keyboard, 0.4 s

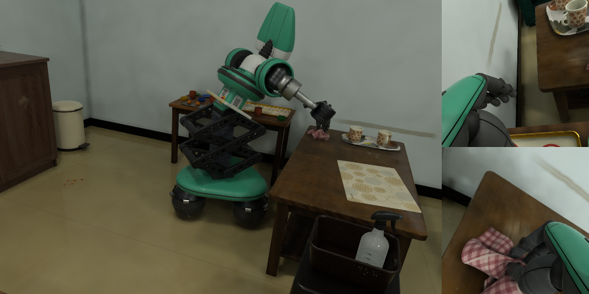R 685 679 2052, 0 100 1, 57 -1 82, 0, tips 17 50 121, 23 60 128, 3 47 123, -12 47 121, -28 49 109. L 524 504 2361, 0 97 -24, -100 0 0, 88, tips 15 5 125, 21 -99 126, 4 -98 125, -12 -99 122, -28 -99 105. Base. Camera 1183, 3 38 93, 100 -8 0

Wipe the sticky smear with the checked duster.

R> d38 f22 w12
